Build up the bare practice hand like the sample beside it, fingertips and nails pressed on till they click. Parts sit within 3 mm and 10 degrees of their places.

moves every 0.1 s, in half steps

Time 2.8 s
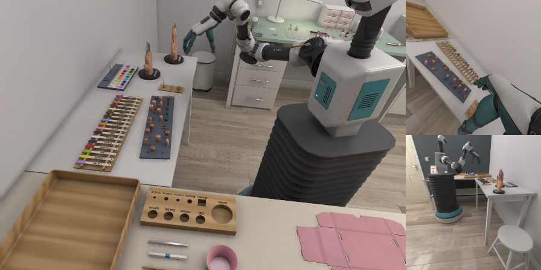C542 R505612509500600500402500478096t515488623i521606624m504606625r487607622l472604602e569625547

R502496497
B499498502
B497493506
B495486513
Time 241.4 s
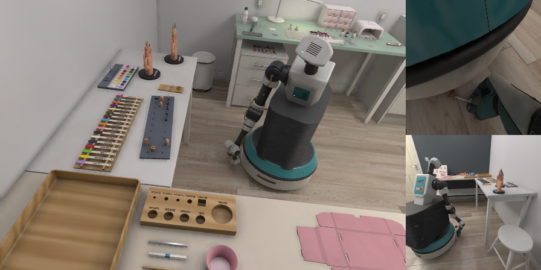C542 R594870594505581558555546431002t515535624i516559625m507545563r490543556l478541551e607749590

R494492501
R493492502
R493494502
R494494501
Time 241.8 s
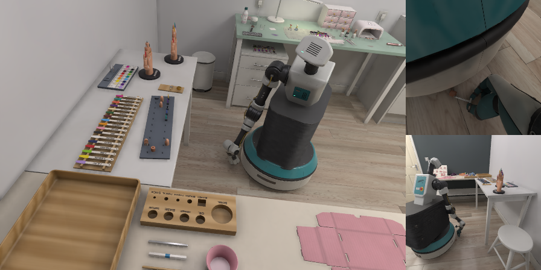C542 R592870594505581558556546431002t515535624i516559625m507545563r490543556l478541551e607748591

hold
hold
hold
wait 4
R497496498
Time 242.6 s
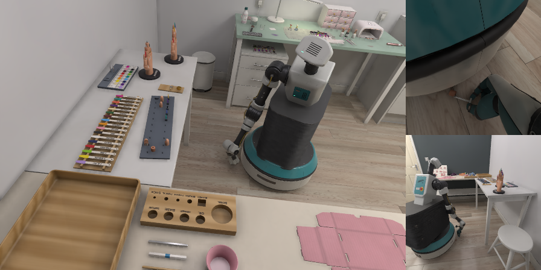C542 R592870594505581558556546431002t515535624i516559625m507545563r490543556l478541551e607748592

R492494494500502503500
R486490489499504504500
R482486484499506504500
R474484478496508505500
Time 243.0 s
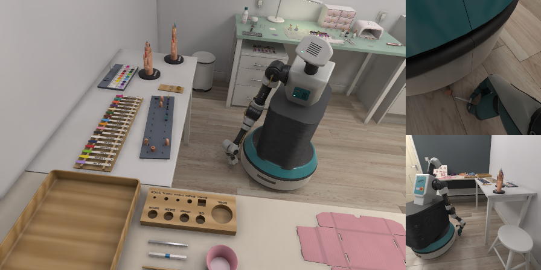C542 R589868591504582557552547429002t515535624i516559625m507545563r490543556l478541551e607748593

R469482471495510506500
R464478465497512508500
R459472458497514508500
R453464453495516509500
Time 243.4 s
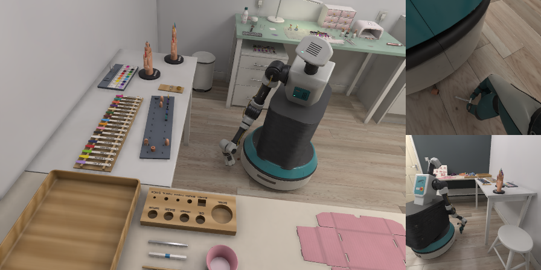C542 R581864583505584555543547423002t515535624i516559625m507545563r490543556l478541551e606748596

R448458449494518508500
R447452441494520508500
R444444436493520509500
R445438434493520509500
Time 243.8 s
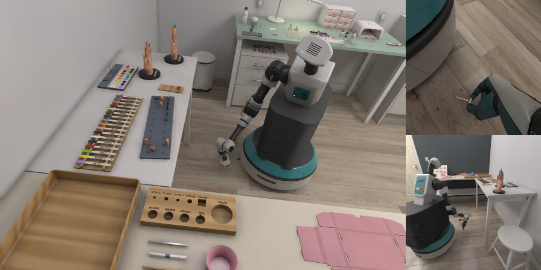C542 R570854571507587550529546416002t515535624i516559625m507545563r490543556l478541551e604747599

R446432433491522508500
R449428432492522507500
R452424432492522507500
R455422434491520505500
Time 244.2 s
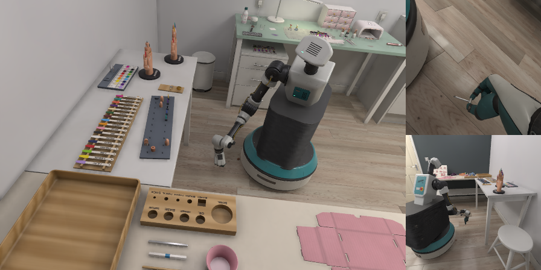C542 R560840557510590543513542410002t515535624i516559625m507545563r490543556l478541551e600746602

R456418436491520505500
R462416438491520505500
R465414437491522505500
R467410439489522504500
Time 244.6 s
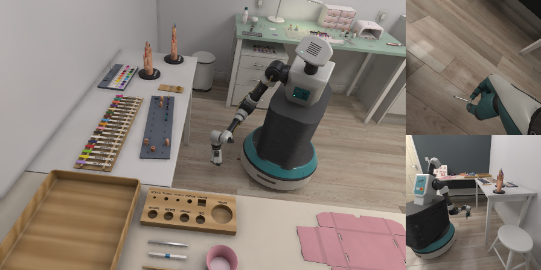C542 R552823544513593535498536407002t515535624i516559625m507545563r490543556l478541551e596744604

R468408440490520503500
R470406441490520503500
R473406444490520503500
R475404445490520503500
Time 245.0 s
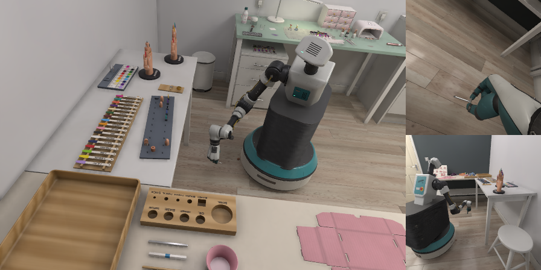C542 R546805531515595527484529406002t515535624i516559625m507545563r490543556l478541551e591743603

R476404446490522503500
R477402449489522501500
R480402451489522501500
R480398454489522501500
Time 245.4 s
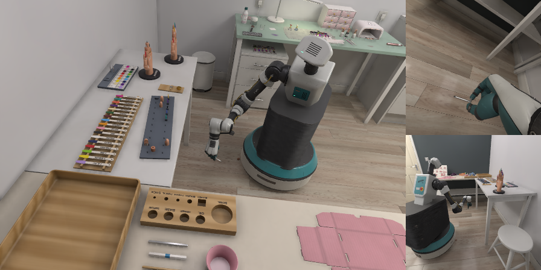C542 R541785520517597517469521407002t515535624i516559625m507545563r490543556l478541551e585741601

R480400457489522501500
R482400461487522500500
R482400461487522500500
R483400464488522499500
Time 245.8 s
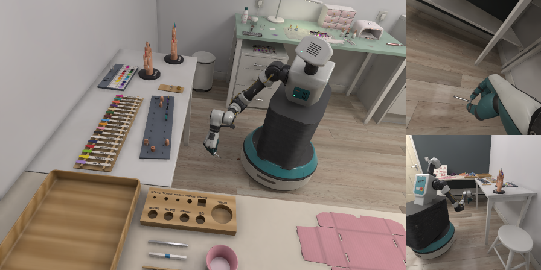C542 R537766512519598505455514412002t515535624i516559625m507545563r490543556l478541551e579738597

R482400468488524499500
R482398471487524500500
R482400474487524500500
R484404478487524497500
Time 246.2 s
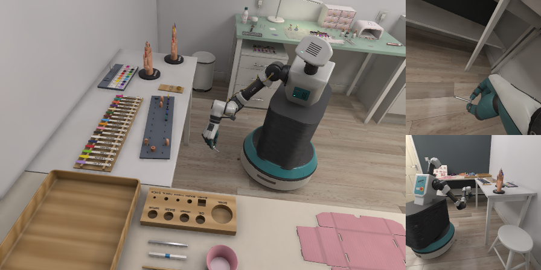C542 R534748506519598495442507419002t515535624i516559625m507545563r490543556l478541551e572734593

R483408479487526497500
R482414484487524497500
R484424488490522497500
R486430492491520495500
